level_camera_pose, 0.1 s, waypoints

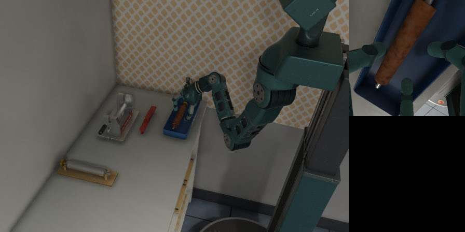R 92 975 1254, -25 96 8, 92 26 -28, 64, tips 0 -40 152, 35 20 152, -35 20 153. Base. Camera 1025, 3 62 78, 100 -5 0
R523744564475596508592526472064t500500500i500500500m500500500 B500500500

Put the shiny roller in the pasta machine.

R524739563475596508592526472064i501500500m499500500
